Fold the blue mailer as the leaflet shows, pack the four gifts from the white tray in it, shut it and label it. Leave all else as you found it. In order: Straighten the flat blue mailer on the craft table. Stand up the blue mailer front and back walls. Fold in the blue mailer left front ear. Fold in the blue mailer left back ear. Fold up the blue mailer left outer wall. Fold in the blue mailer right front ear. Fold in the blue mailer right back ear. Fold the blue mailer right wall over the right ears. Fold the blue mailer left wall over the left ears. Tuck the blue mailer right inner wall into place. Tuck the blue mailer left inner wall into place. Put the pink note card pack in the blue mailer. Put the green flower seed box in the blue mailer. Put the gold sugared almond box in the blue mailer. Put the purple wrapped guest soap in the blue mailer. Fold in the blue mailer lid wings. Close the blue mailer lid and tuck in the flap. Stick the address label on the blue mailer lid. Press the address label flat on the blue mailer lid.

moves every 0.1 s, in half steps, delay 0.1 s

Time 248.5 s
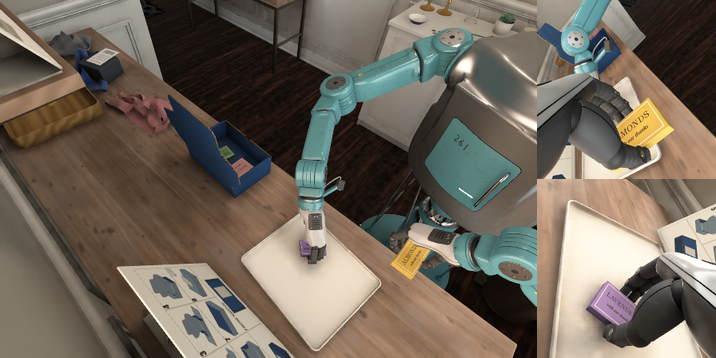C553 R537688336500600500507500400042t515516624i521573626m504574626e556630427 L586654317500600500573500432044t515486624i522427626m504426625e657633262

Rt500505499i500497499m500499499
Rt501514498i500492498m500497499
Rt501523496i500487497m500495498
Rt502523495i500486497m500493498
Rt502523495i500485497m501492498 Lt501476495i498516496m501508498
Ri500484496
Rm500491498
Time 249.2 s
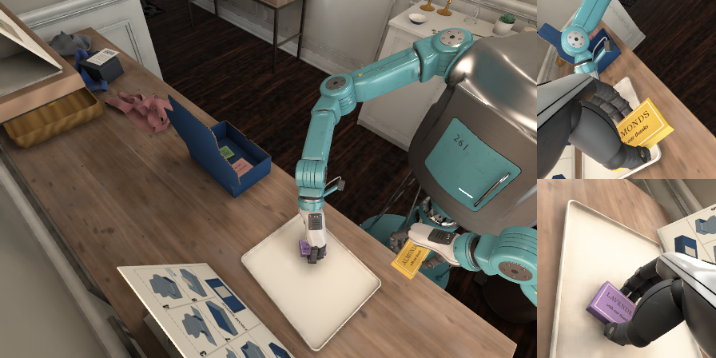C553 R537688336500600500507500400040t515518624i521573625m504573625e556630427 L586654317500600500573500432044t515486624i521427626m505426625e657633262

hold
hold
R500486500
R500466500
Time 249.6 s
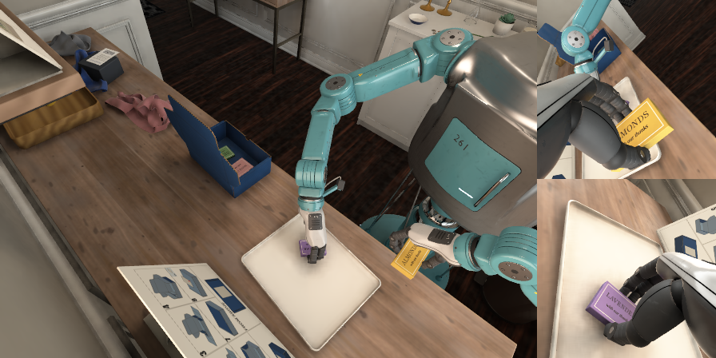C553 R537688336500600500507500400040t515518624i522572625m504573625e556629427 L586654317500600500573500432044t515486624i520427625m505426625e657633262

R500436500
R501416504
R510416520
R522434541e484466549
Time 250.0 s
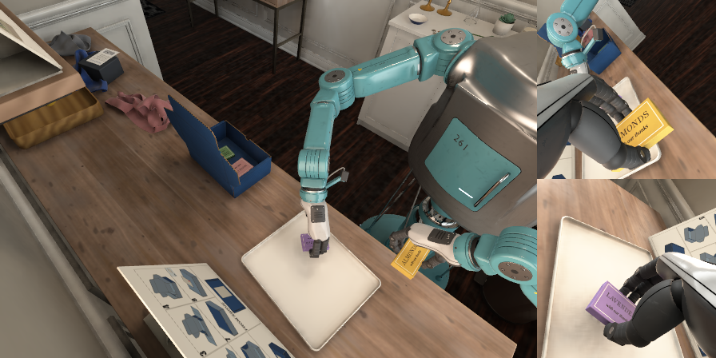C553 R537674336499600500506500400039t515518624i522572625m504573625e553623430 L586654317500600500573500432044t515486624i520427625m505426625e657633262

R535452562e489472571
R541464577
R546468584
R546470584501502497500
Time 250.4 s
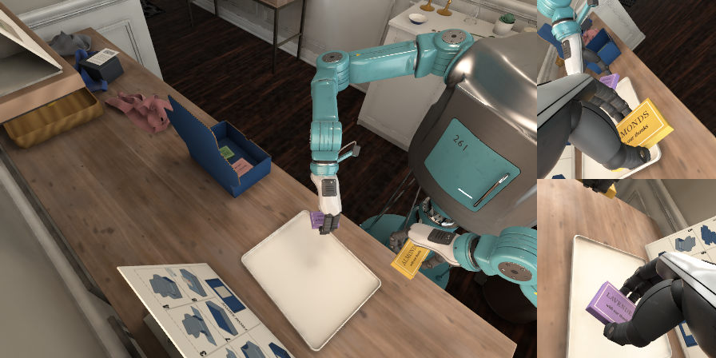C553 R545664350499600499506499400039t515518624i522572625m504573625e552618447 L586654317500600500573500432044t515486624i520427625m505426625e657633262

R546470584
R546470584
R546470586
R544472578
